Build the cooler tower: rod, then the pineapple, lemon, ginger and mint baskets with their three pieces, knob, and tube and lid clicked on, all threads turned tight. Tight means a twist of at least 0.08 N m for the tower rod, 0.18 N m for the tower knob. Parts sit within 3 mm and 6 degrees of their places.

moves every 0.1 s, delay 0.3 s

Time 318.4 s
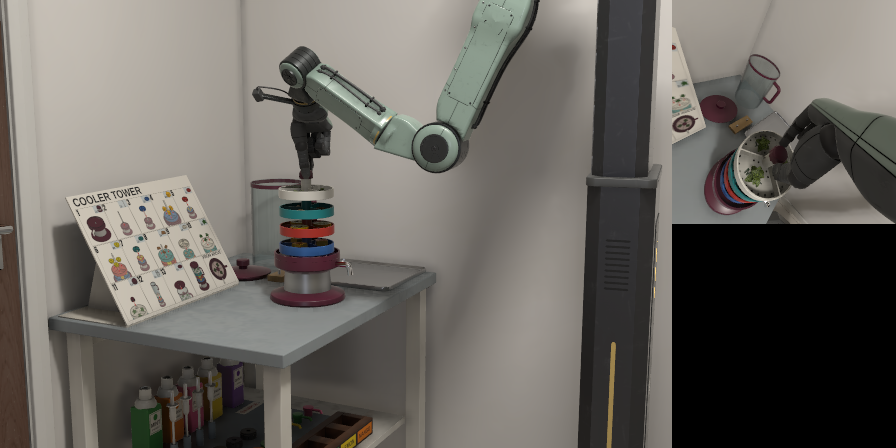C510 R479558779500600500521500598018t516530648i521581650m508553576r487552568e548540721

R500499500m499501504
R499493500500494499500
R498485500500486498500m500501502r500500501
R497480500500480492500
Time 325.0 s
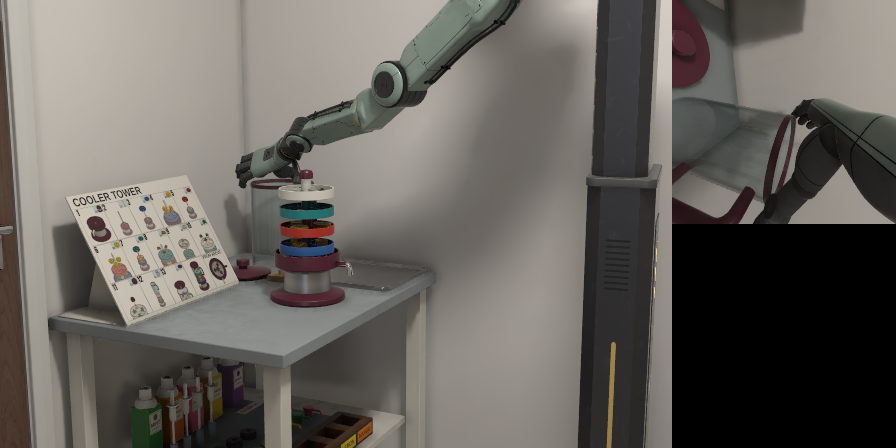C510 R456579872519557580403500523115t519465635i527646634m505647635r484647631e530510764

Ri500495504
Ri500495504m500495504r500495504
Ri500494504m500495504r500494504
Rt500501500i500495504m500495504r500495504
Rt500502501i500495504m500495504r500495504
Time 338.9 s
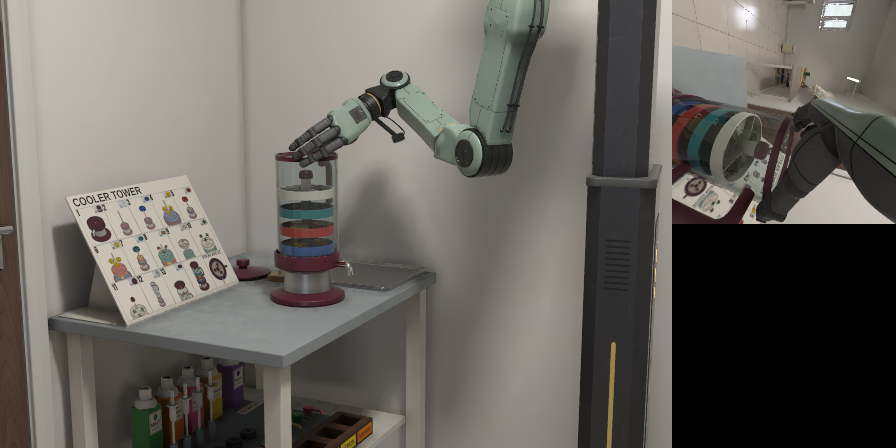C510 R481551779419556516481500402115t518479643i527632645m505632648r484625646e571544731

R500501500
hold
R500502500
R500502499t500515503
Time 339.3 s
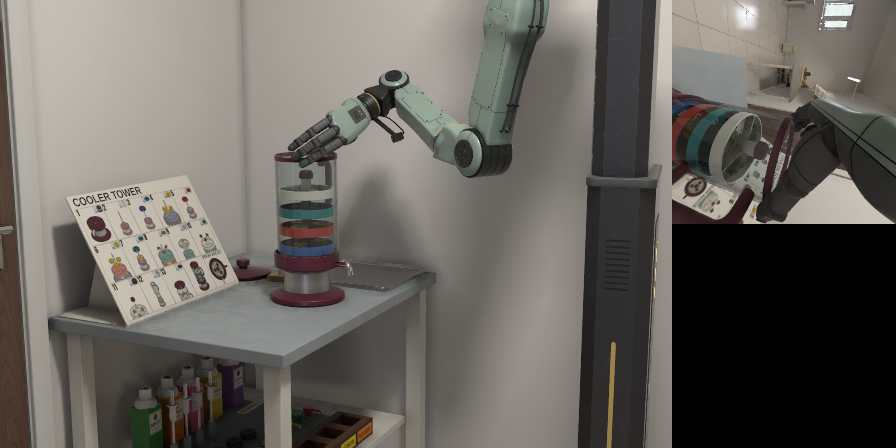C510 R481551778419557516481501402115t518479643i527632645m505632648r484625646e571544731

R500500498
R499500499
R499501500
hold
R500502499
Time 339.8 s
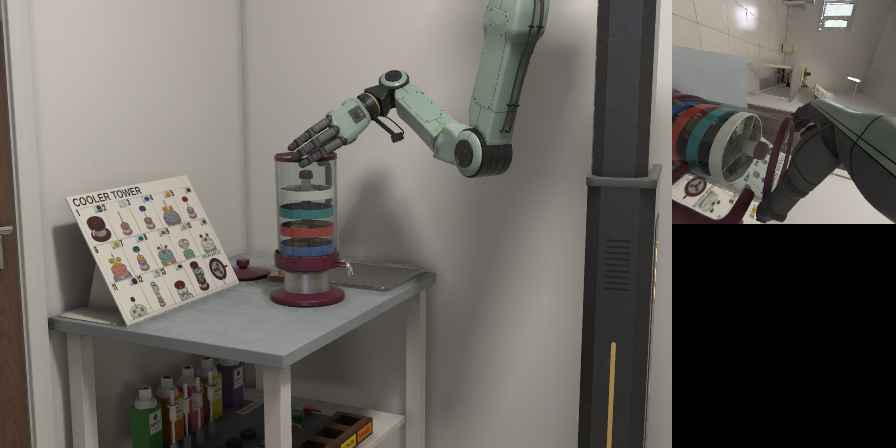C510 R480551778419557517481501402115t518479643i527632645m505632648r484625646e571544731

hold
R501501499
R500500499
R498500499
hold
R500501500t501516503m500485502
hold
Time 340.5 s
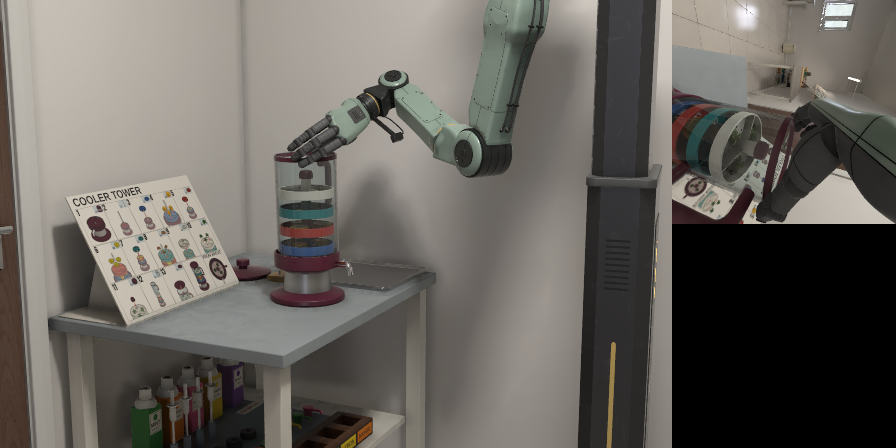C510 R480551778419557517481501402115t518479643i527632645m505632648r484625646e571544731

R501502499
R500501500
R499500501
hold
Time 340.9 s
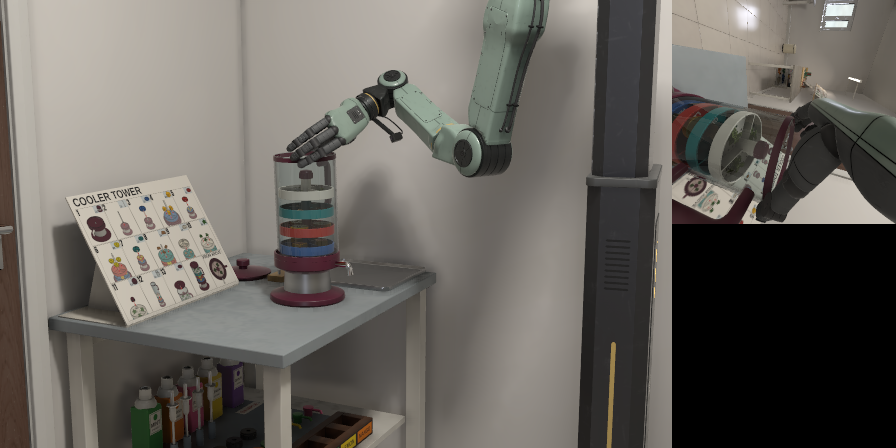C510 R480551778419557517481501402115t519479643i527632645m505632648r484625646e570544731

R500501500
hold
R500502500
hold
R499500502
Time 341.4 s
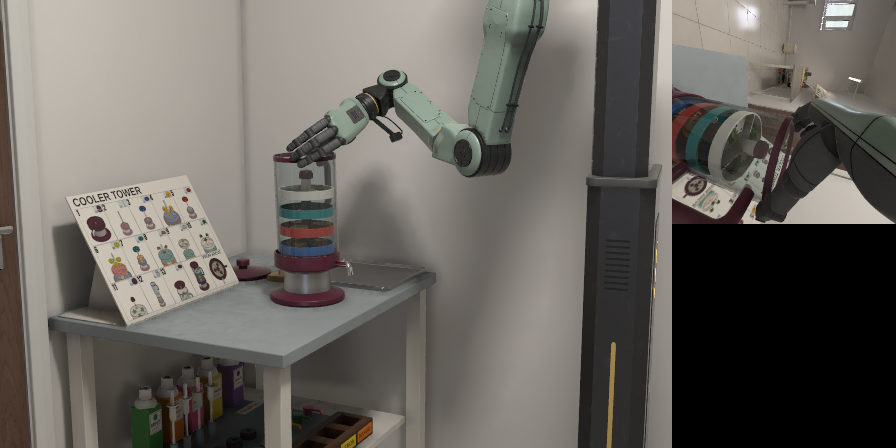C510 R480551778419557517481501402115t519479643i527632645m505632648r484625646e570544731

R500500501
hold
R500501500
hold
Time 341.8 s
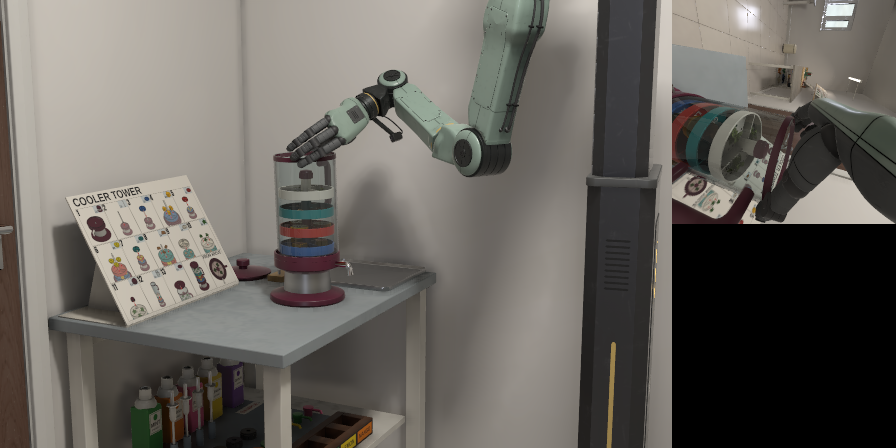C510 R480551779419557517481501402115t520479643i527632645m505632648r484625646e570544731

R500502500
R499502501
R499500503
R500500502
R500501500
hold
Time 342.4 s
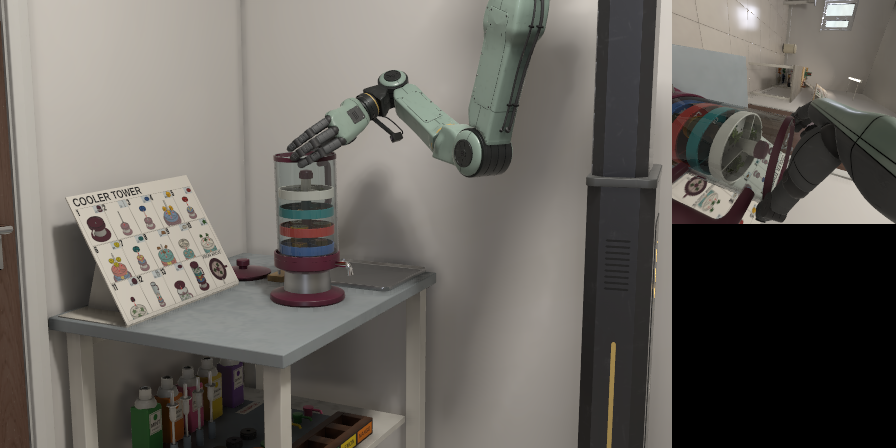C510 R480551778419557517481501402115t519479643i527632645m505632648r484625646e570544731

hold
R500501501
R500501502
R501499503
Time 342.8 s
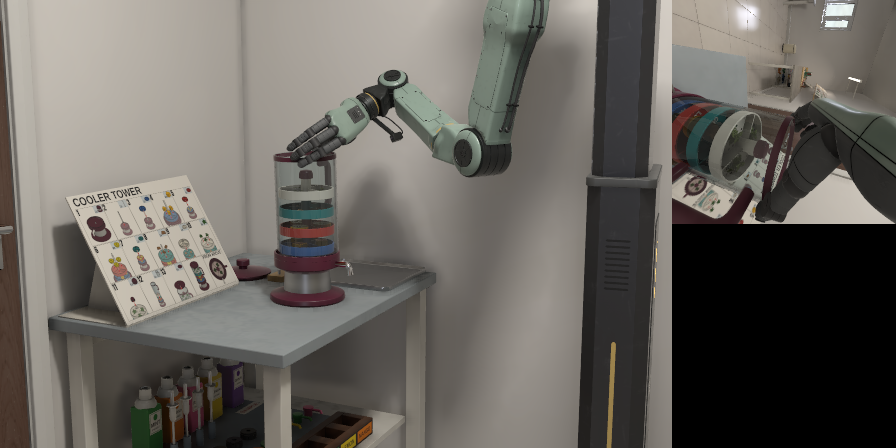C510 R480551779419557517481501402115t520479643i527632645m505632648r484625646e570544731

R500500504
R500500503
R502499501t498515503i499478506m502485502
R501499501
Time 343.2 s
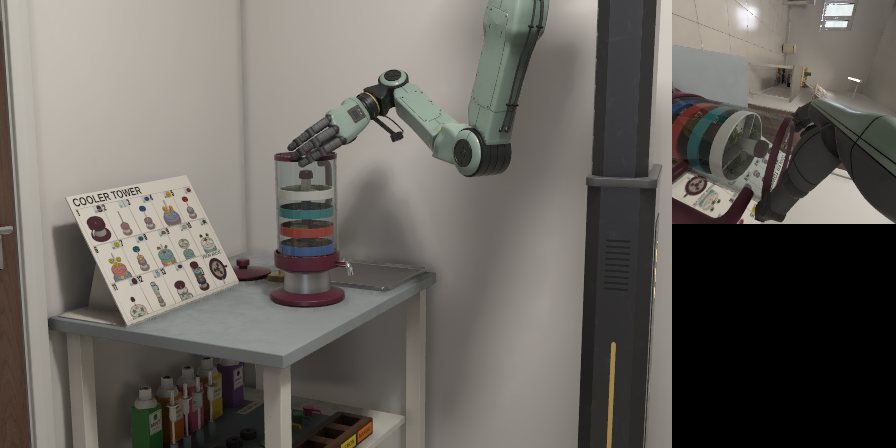C510 R480550779419557516481501402115t520479643i527632645m505632648r484625646e570544731

R500499501
R501498500
R502500500
R501501499
Rt496516503i499478506
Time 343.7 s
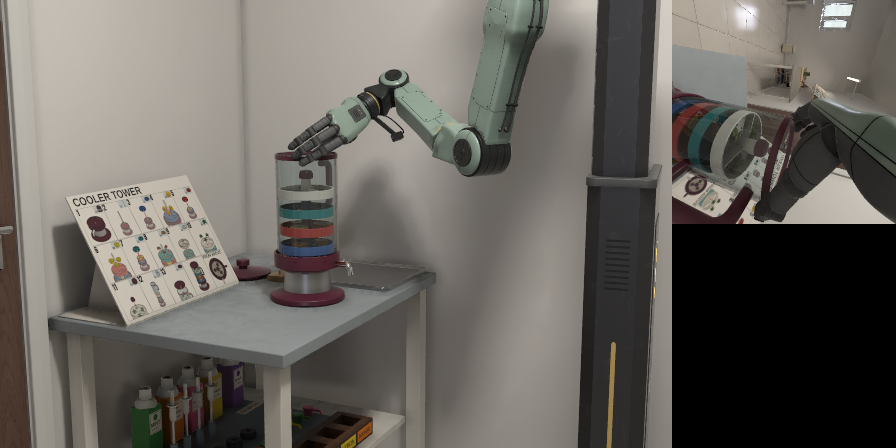C510 R481550779419557516481500402115t521479643i527632645m505632648r484625646e570544732

R500501500
hold
R499501501
hold
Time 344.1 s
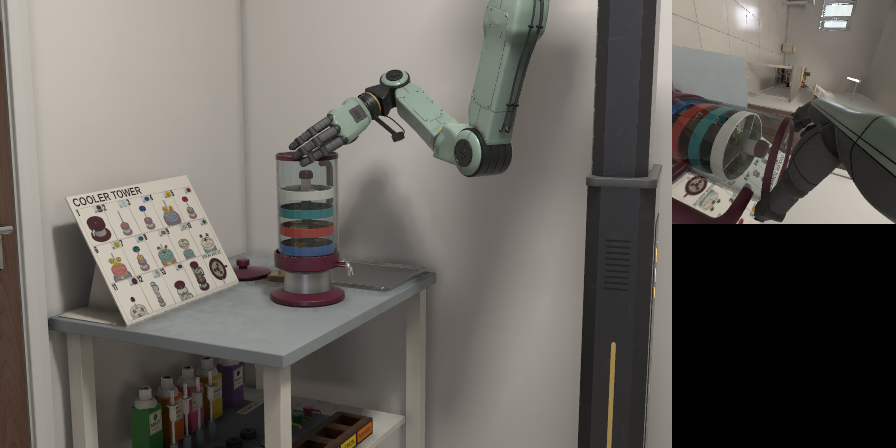C510 R481550779419556516481501402115t521479643i527632645m505632648r484625646e571544731

R501500500
R502500500
R501500500
R500498499
R500499498
hold
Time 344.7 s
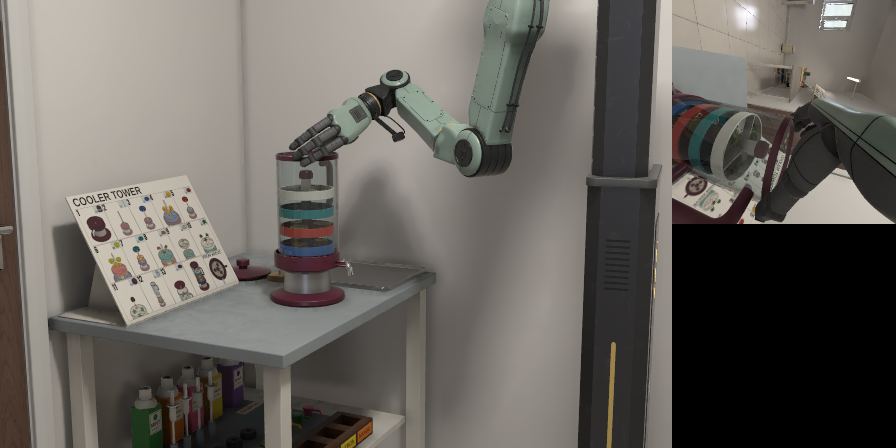C510 R481550779419557516480500402115t520479643i528632645m505632648r484625646e571544731

R500498498
hold
R500500499
R500502500
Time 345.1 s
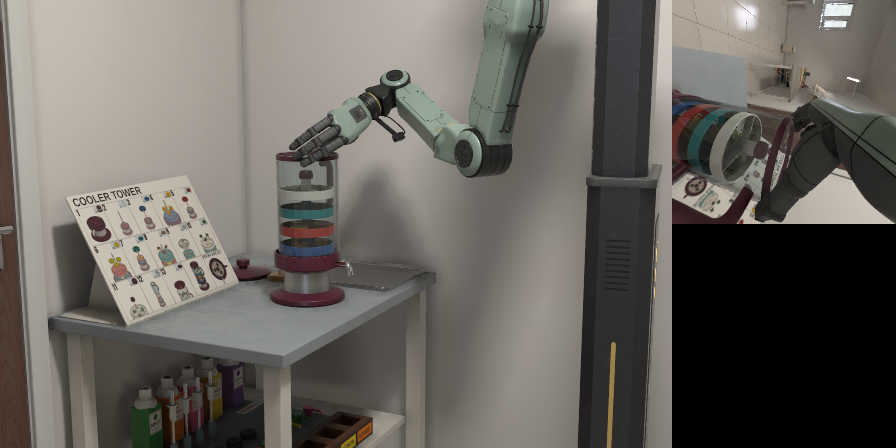C510 R481550779419556516481501402115t520479643i528632646m505632648r484625646e571544731

R500502500
R501503500
R501502500
R501501499
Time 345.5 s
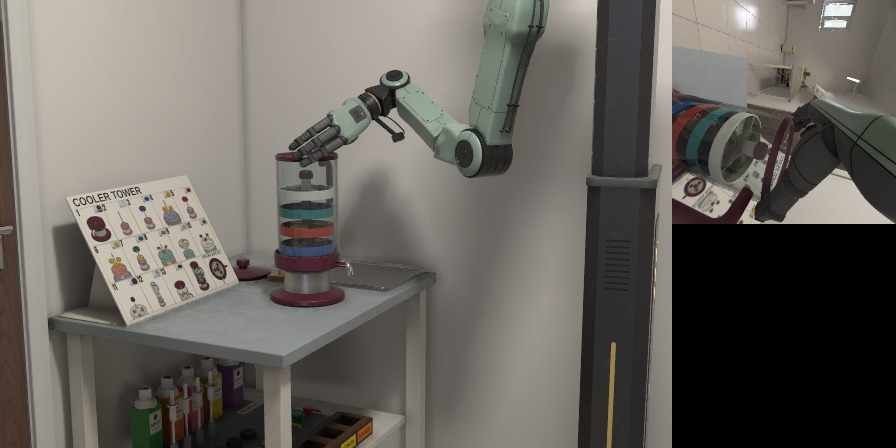C510 R481550778419556516481501402115t520479643i528632645m505632648r484625646e571544730

R499500498
hold
R499501499
R500502500
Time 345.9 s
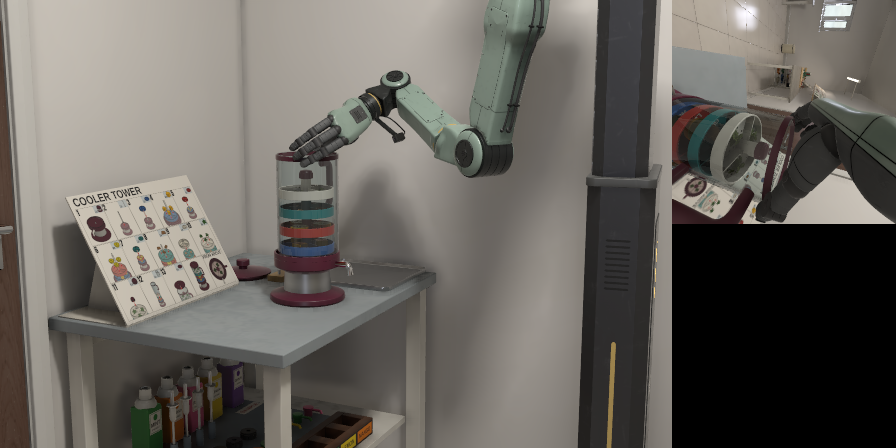C510 R481551778419556516481500402115t519479643i527632645m505632648r484625646e571544731

hold
hold
R500501498
R500500498
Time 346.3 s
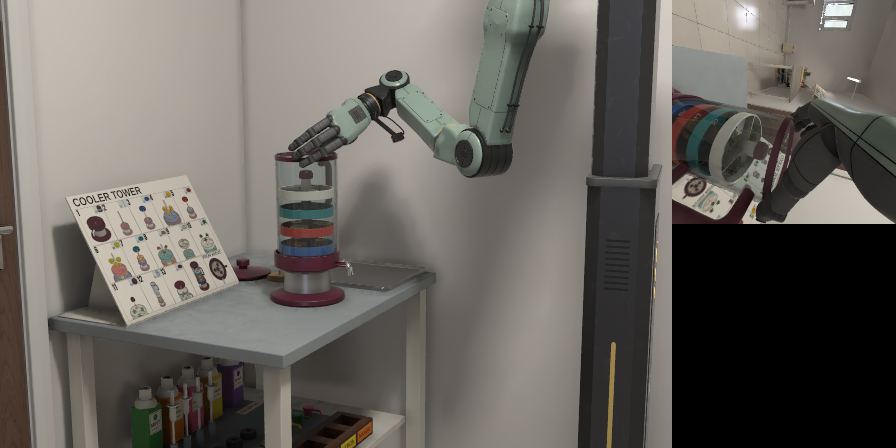C510 R481551778419556516481501402115t519479643i527632645m505632648r484625646e571544731

R500500499
R500501500
R500502500
hold
hold
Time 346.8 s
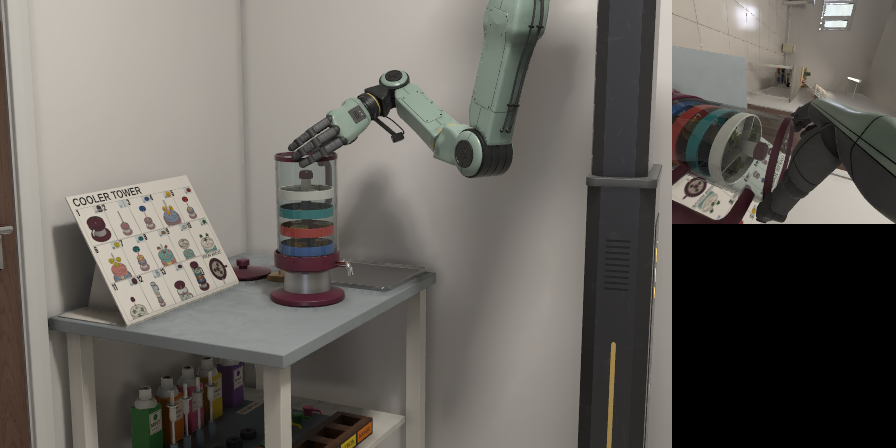C510 R481551778419557516481501402115t518479643i528632646m505632648r484625646e571544730

R500500498
hold
R499501499
Rt500516503i498478506m501486502
R500502500
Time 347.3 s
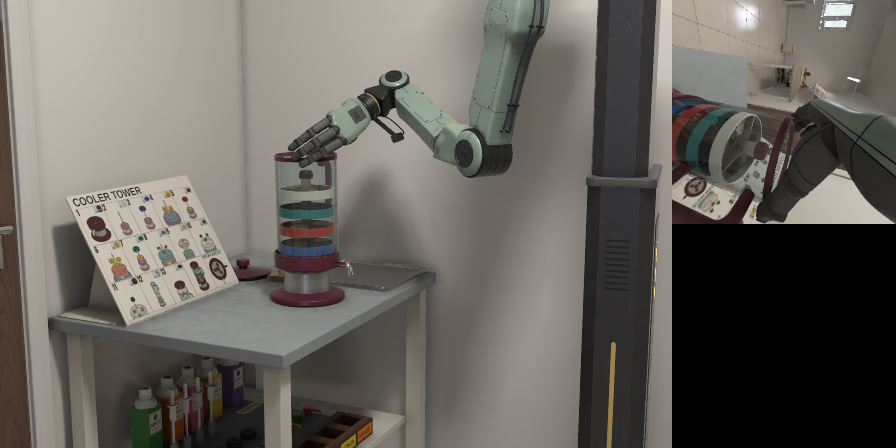C510 R481551778419557516480501402115t518479643i528632646m505632648r484625646e571544730

hold
R500500499
R499499498
R499500499
hold
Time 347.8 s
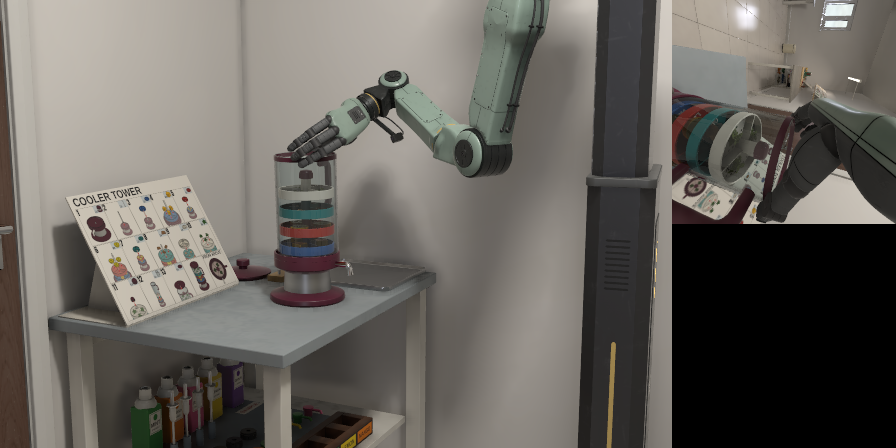C510 R480551778419557517481501402115t518479643i527632645m505632648r484625646e571544730

R500501499
R500502500t501516503
hold
R500501499
R499500499
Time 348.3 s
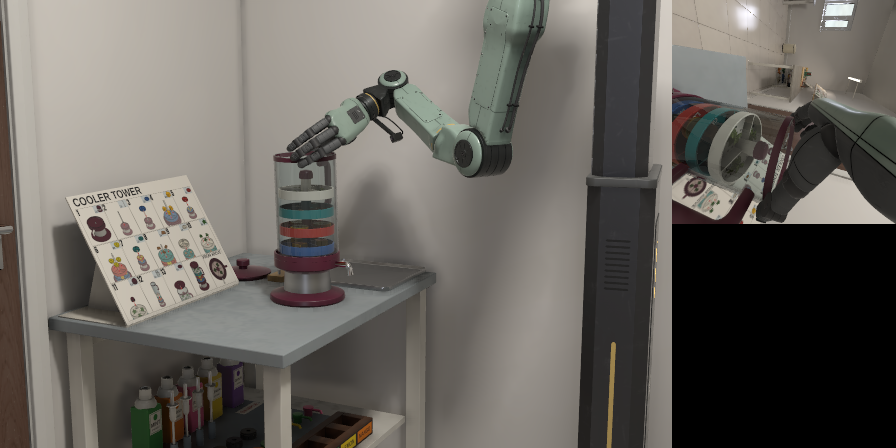C510 R480551778419557517481501402115t518479643i527632646m505632648r484625646e571544730

hold
hold
R500501499
R500502500
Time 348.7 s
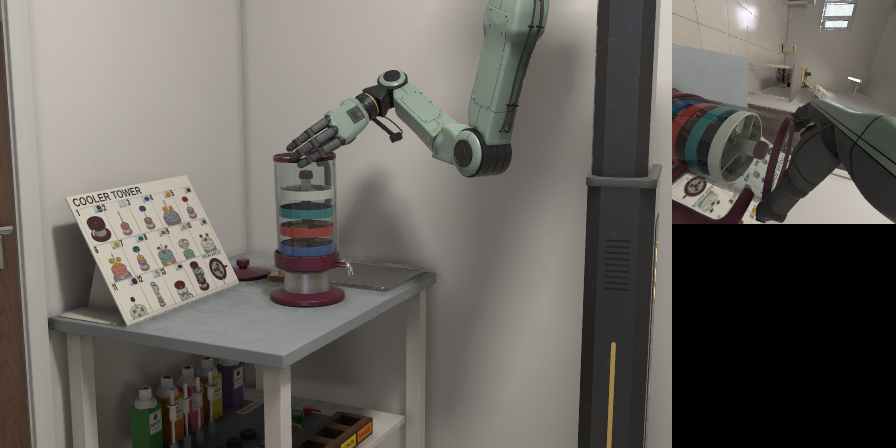C510 R480551778419557517481501402115t519479643i527632646m505632648r484625646e570544731

hold
R500500499
R499500500
hold
R500501500
R500502500
hold
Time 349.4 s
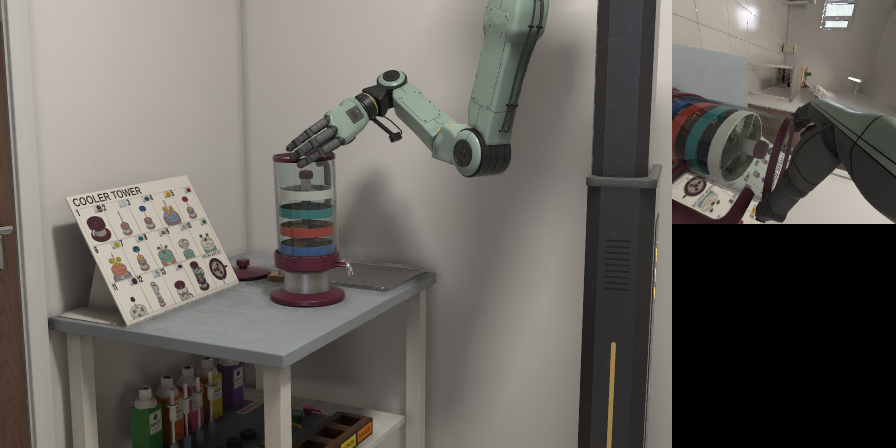C510 R479551778419557517481501402115t519479643i527632645m505632648r484625646e570544731

hold
R500500501
hold
R499501501
hold
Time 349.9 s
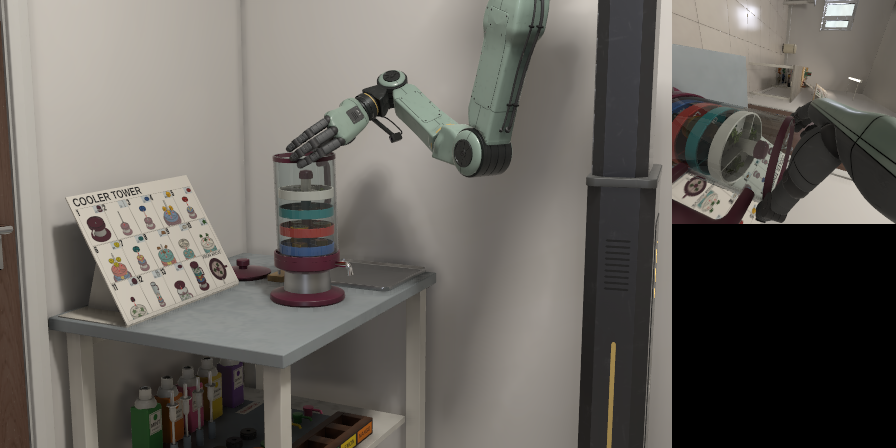C510 R480551778419557517481501402115t519479643i527632645m505632648r484625646e570544731

R500502501
hold
R500500502
R500499502
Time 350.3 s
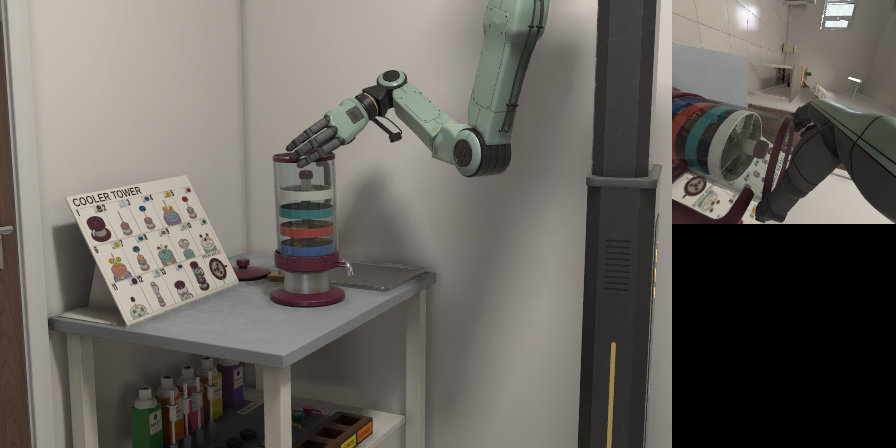C510 R479551778419557517481501402115t519479643i527632645m505632648r484625646e570544731

R499500501
R499500500
hold
R501498499
Rt496516503
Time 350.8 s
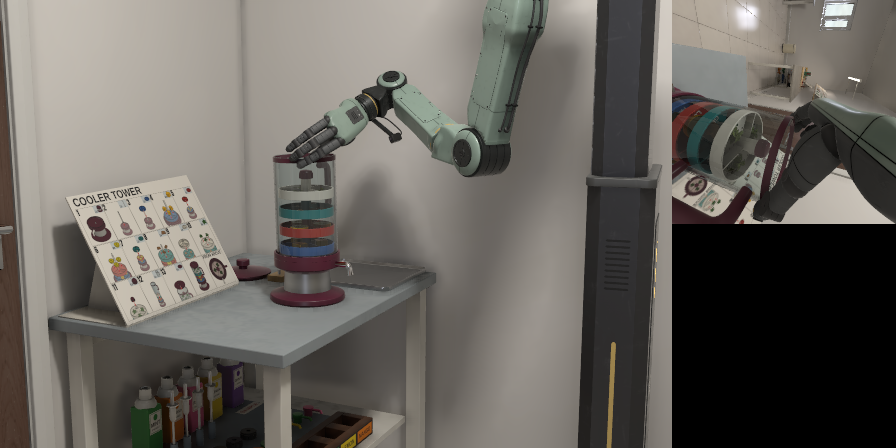C510 R479551779419557516481501402115t522479643i527632646m505631648r484625646e570544731

hold
hold
R501501500
R501502499t495516503m502487502
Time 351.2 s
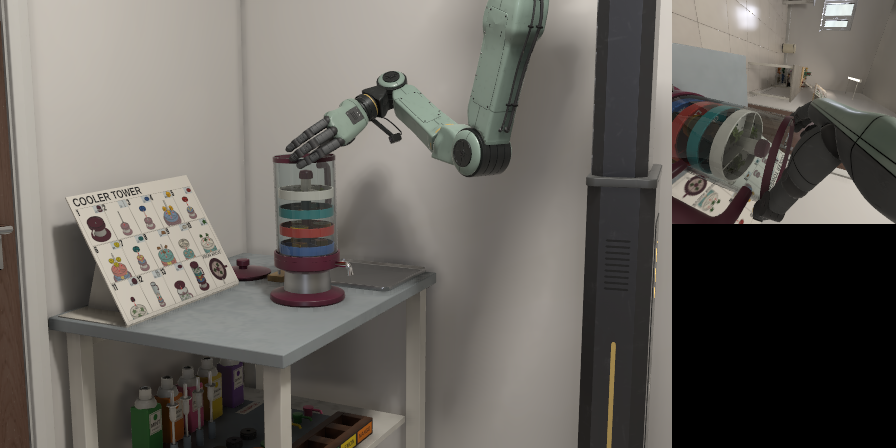C510 R479551779419556517481501402115t522479643i528632646m505631648r484625646e570544731

R500502499
R500502500
R501502500
R501502500t495516503
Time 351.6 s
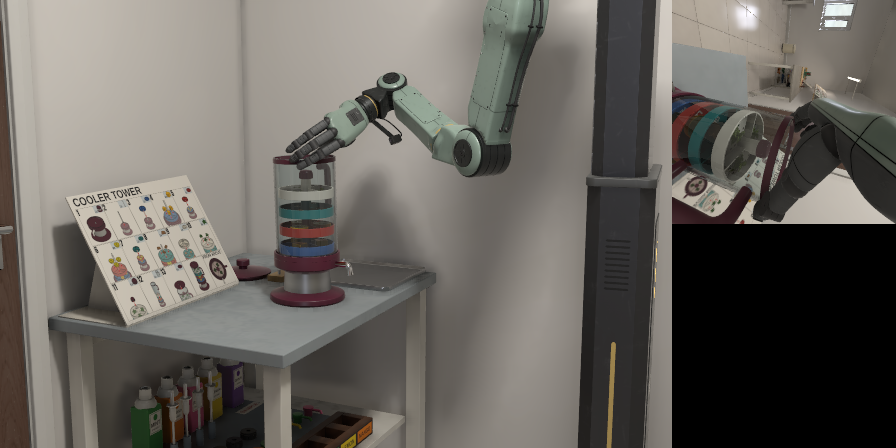C510 R479552779419556516481501402115t522479643i528632646m506631648r484625646e570544731

R500502500
R499502500
hold
hold
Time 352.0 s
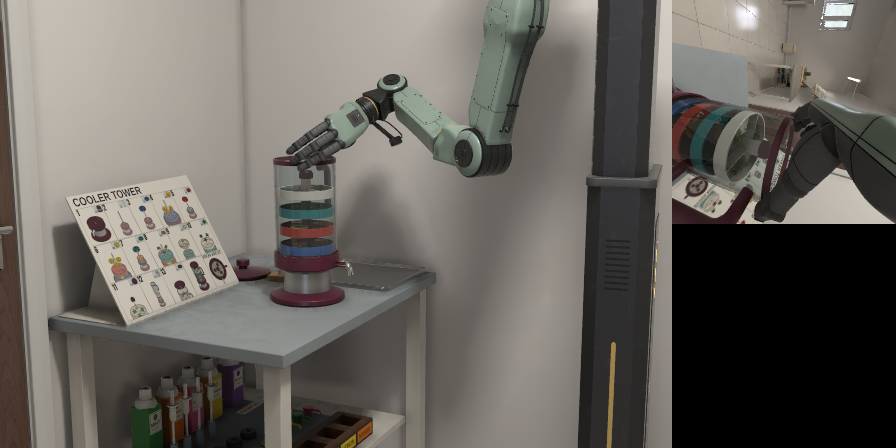C510 R480553779419556516481501402115t520479643i528632646m506632648r484625646e571544731

hold
R499500501
R498500502
R499499501
R501499500
hold
R500498499
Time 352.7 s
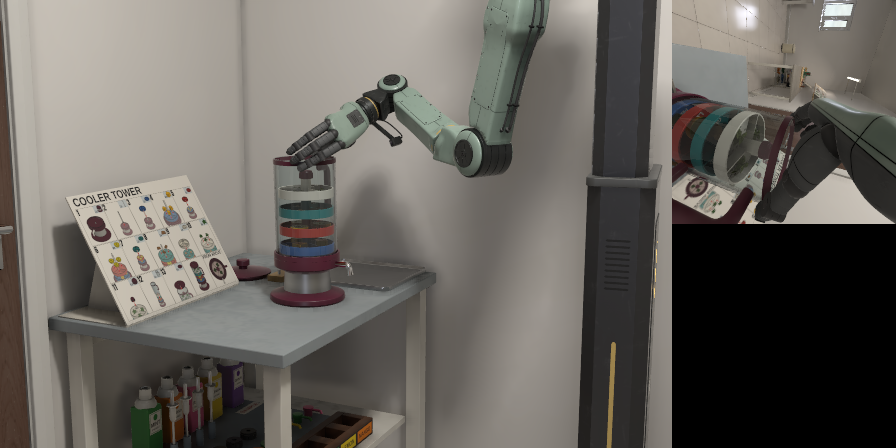C510 R479553779419556516481500402115t520479643i527632646m506632648r484625646e570544731

R499498498
R499500498
R500502499
R501502500
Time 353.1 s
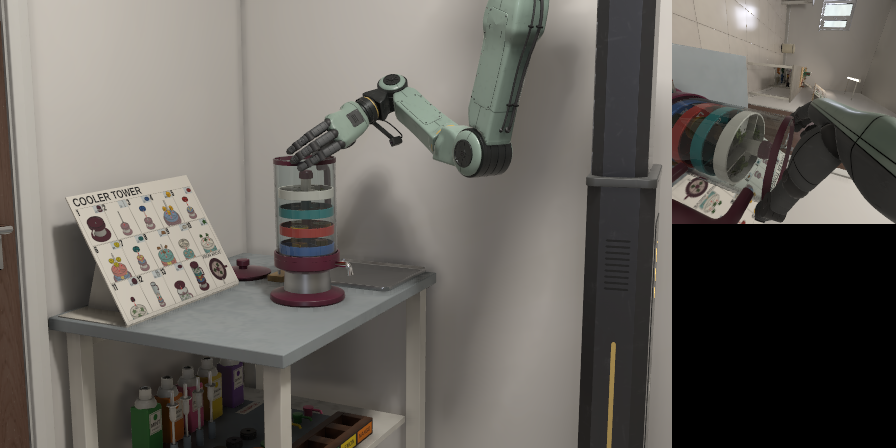C510 R480553779419556516481500402115t520479643i528632646m506632648r484625646e571544731

R500503500
R500502500
R499502501
hold
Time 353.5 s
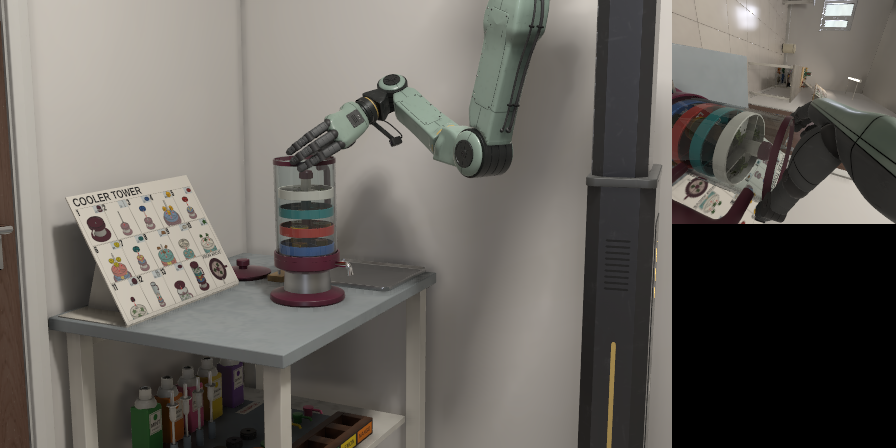C510 R480553778419556516481501402115t519479643i528632646m506632648r484625646e571544730

hold
R499502500
R499503500
R499503500499500500500
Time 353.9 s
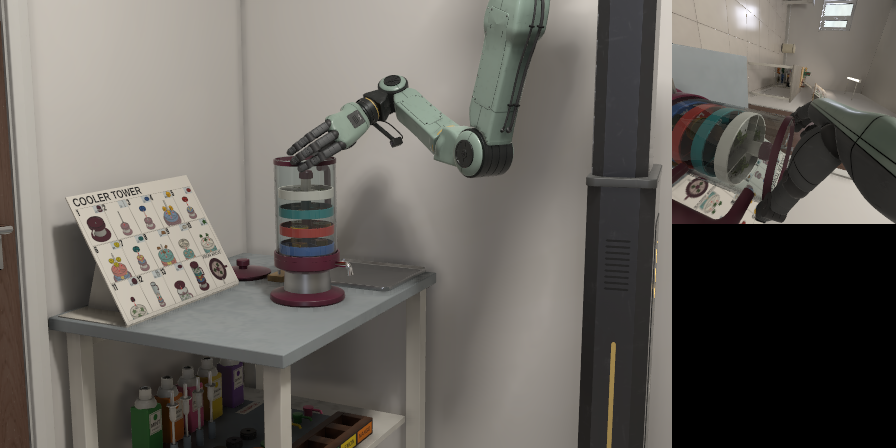C510 R480553778419556516481500402115t519479643i527632646m506632648r484625646e571544730

R499503500498500500500
R499503500497500500500
R498503500497501500500t501516503m501486502
R498502500499501500500
R499502499501502499500
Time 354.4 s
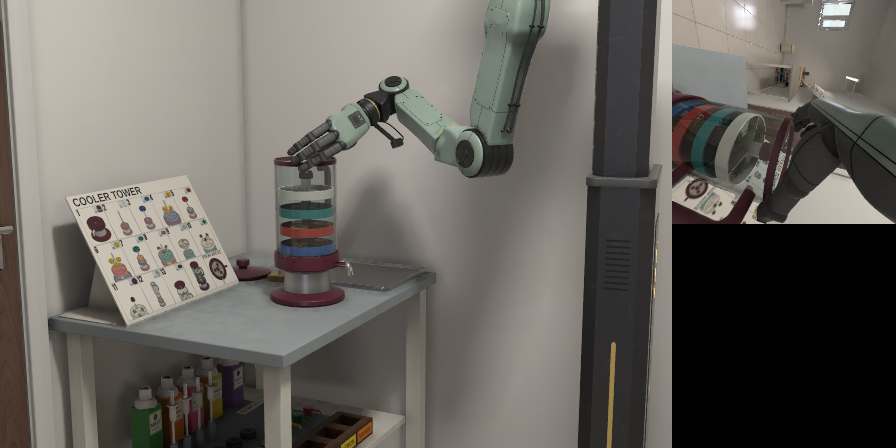C510 R480553778419556516480499402115t517479643i527632646m505632648r484625646e571544730

R499502499502502498500
R499503500502501499500t503515503m501485502
hold
R499502501
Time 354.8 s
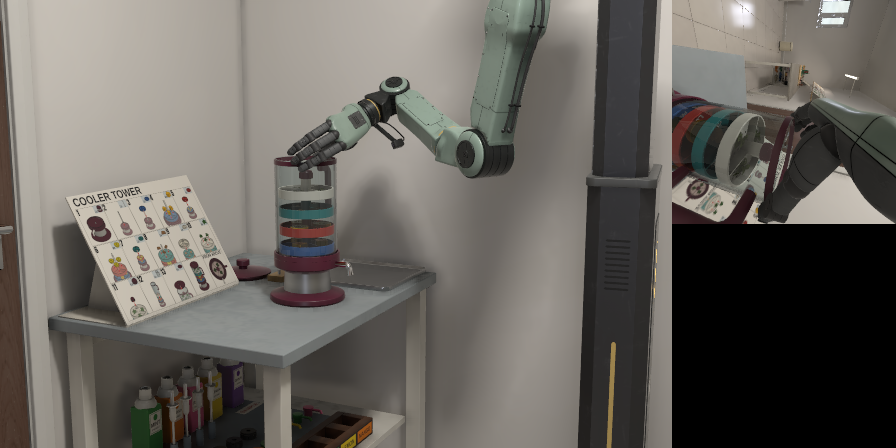C510 R480553778419556517478499402115t517479643i528632646m505632648r484625646e572545729

R499502501500500499500
R499502500
hold
hold
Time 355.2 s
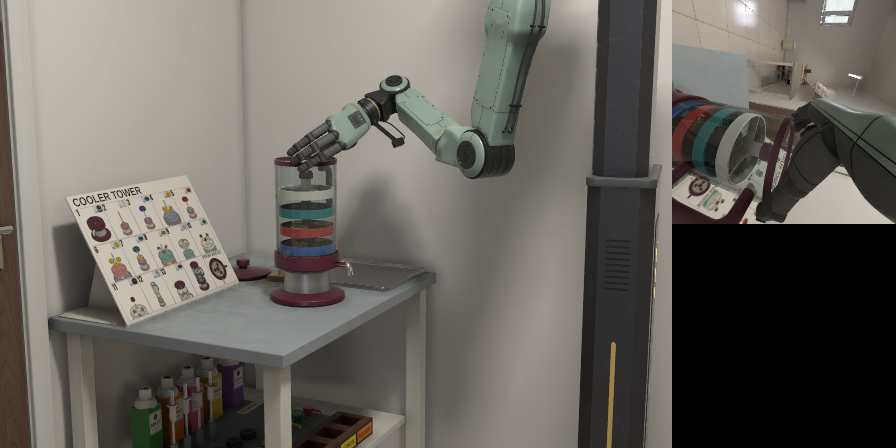C510 R480553778420557518478500402115t519479643i527632645m505632648r484625646e572545729

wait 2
R499501500
hold
R499502500
R499501501
R500500500
hold
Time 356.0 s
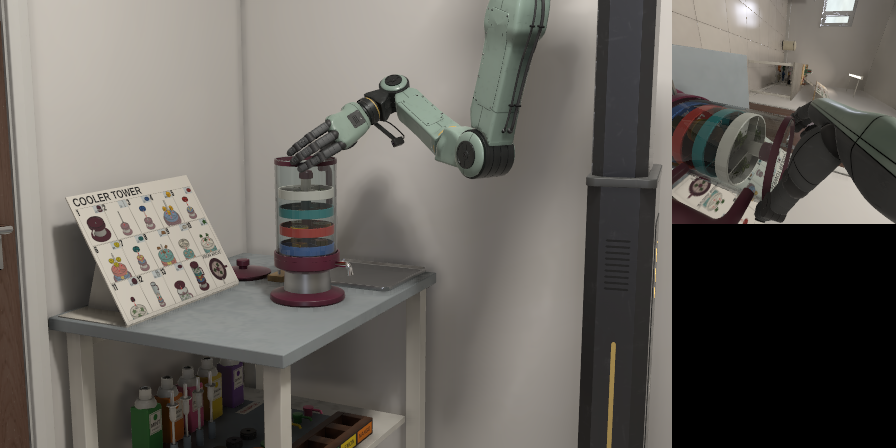C510 R480553778420557518478501402115t520479643i527632645m505632648r484625646e571545729

R500499500
R499499499
R499499499t498516503m502486502
R500498500
hold
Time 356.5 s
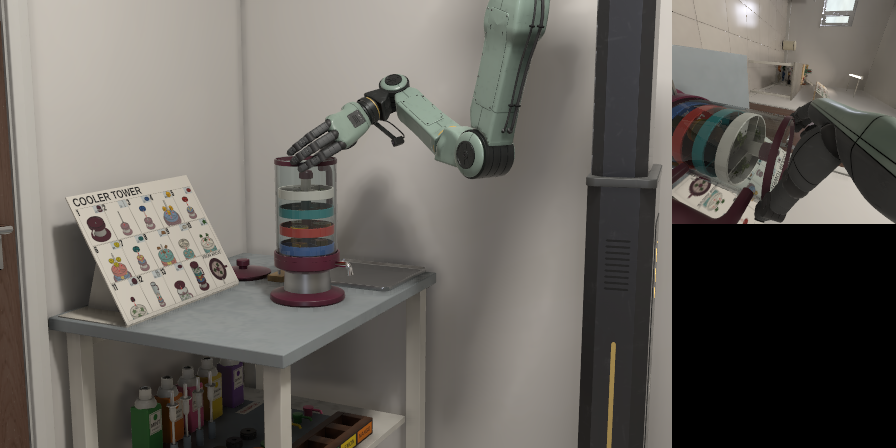C510 R480553778420557518478501402115t520479643i527632646m505631648r484625646e572545729

R499500500
R500502499
R500502499
R500502500
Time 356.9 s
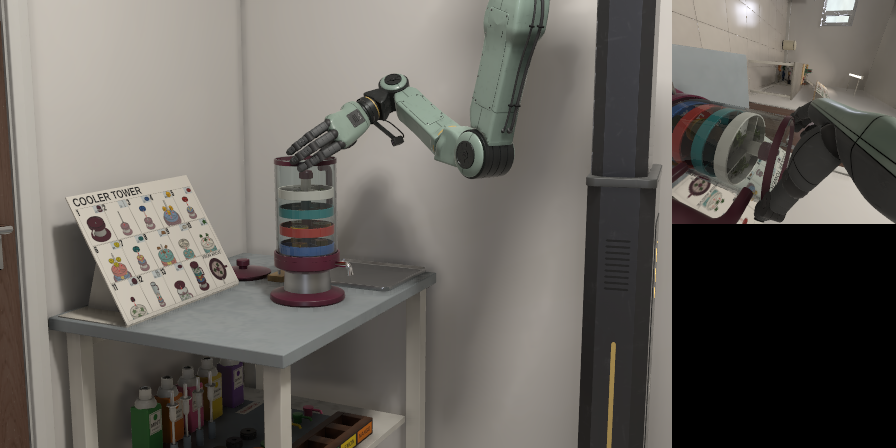C510 R480553778420557518478501402115t521479643i528632646m505631648r484625646e571545729

R499501500
R499500501
R499499502
hold
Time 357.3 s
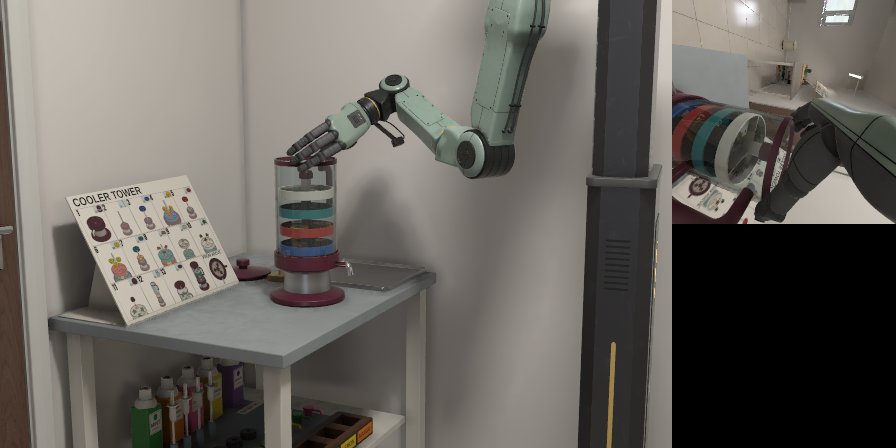C510 R480553778420557518478501402115t520479643i527632646m505632648r484625646e572545729

R501499500
R502499500
R501500501
R501501500
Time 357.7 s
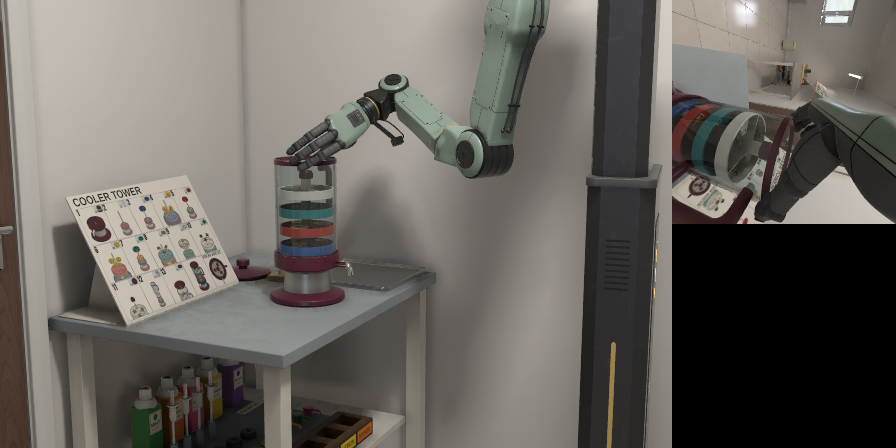C510 R480553779420557518478500402115t521479643i528632646m505631648r484625646e571545730

R501501500
hold
R500502501
R501501501
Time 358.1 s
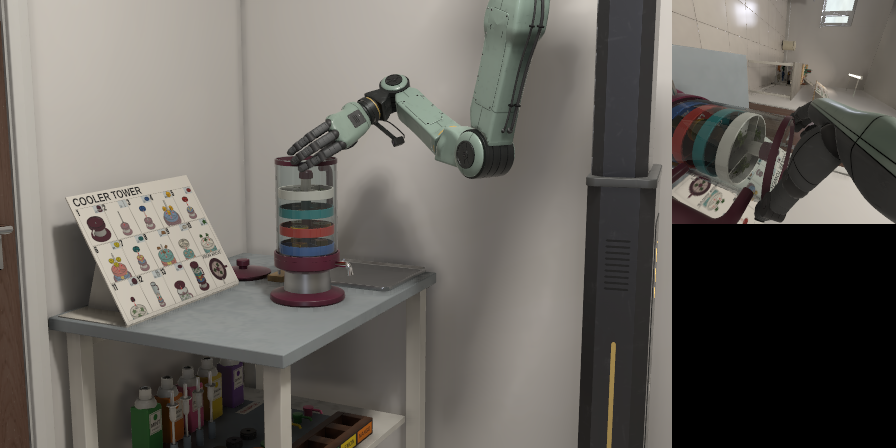C510 R481553779420557518478500402115t520479643i528632646m505632648r484625646e571545729

R502500500t497516503
R501500499
R500499499
R500498499
R500499498
R500498498
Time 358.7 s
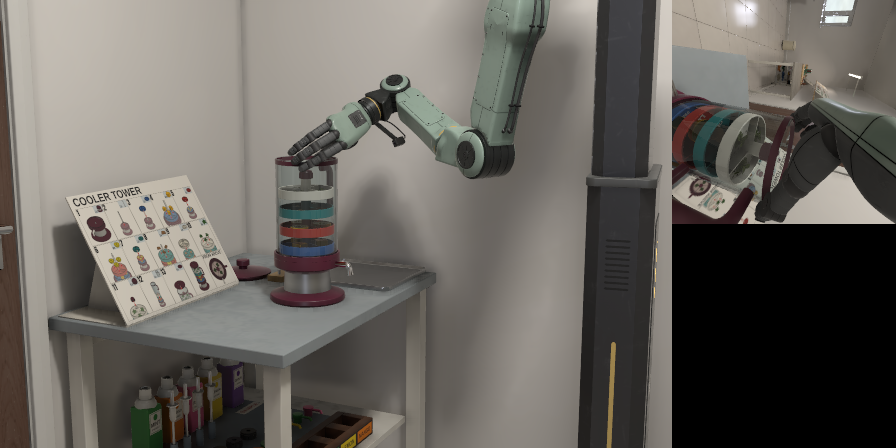C510 R481553778420557518478500402115t519479643i527632646m505632648r484625646e572545729

R500497498
R500499498
R500502499
R500502499
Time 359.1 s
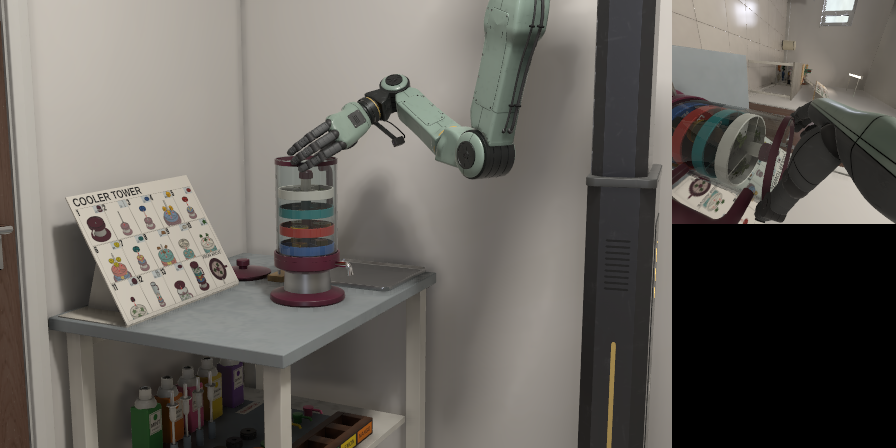C510 R481553778420557518478501402115t520479643i528632646m505632648r484625646e572545729

R501503499
hold
R499501499
R498500499
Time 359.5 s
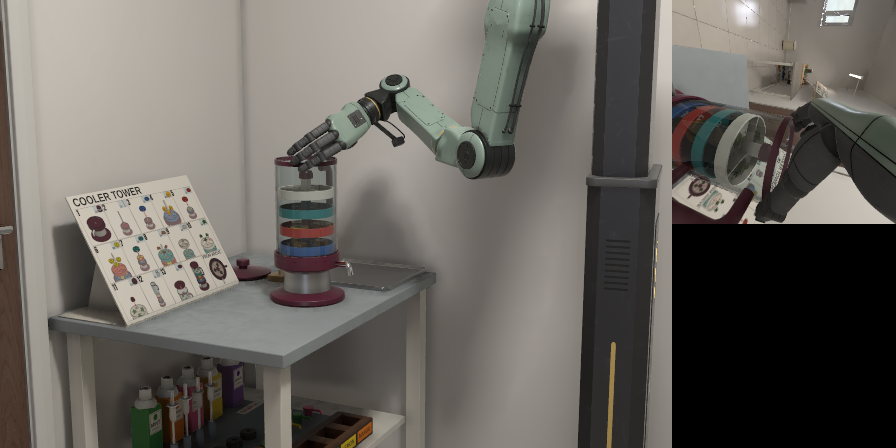C510 R481553778420557518478501402115t519479643i528632646m505632648r484625646e572545729

R499500499
R500501499
R500502499
hold
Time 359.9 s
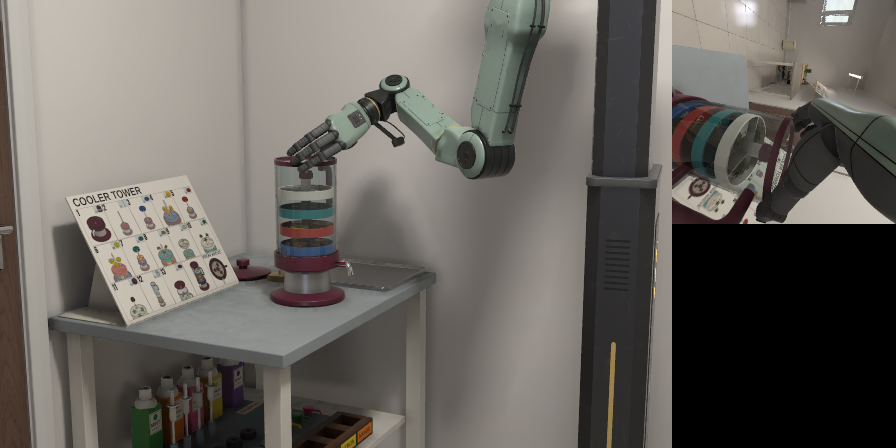C510 R480553778420557518478500402115t519479643i527632646m505632648r484625646e572545729

R500502500
R498502500
R498500499
R499501499t500516503
R499501500
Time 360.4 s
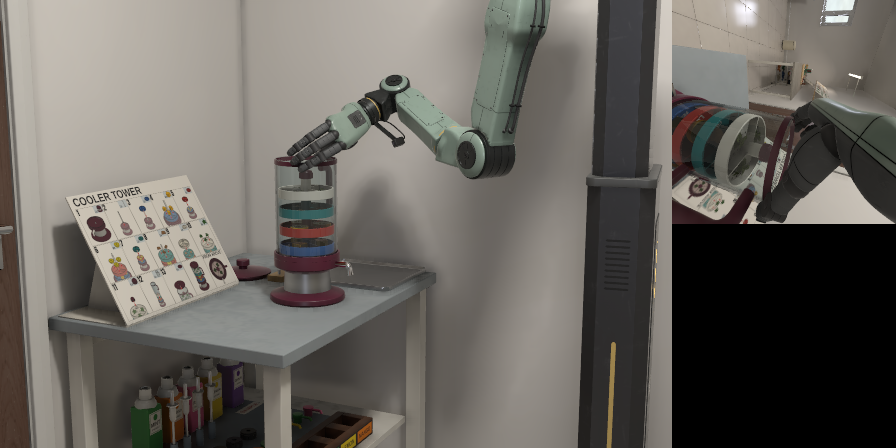C510 R481553778420557518478500402115t519479643i527632646m505632648r484625646e572545729

R500502500
hold
R499501500
R497500500
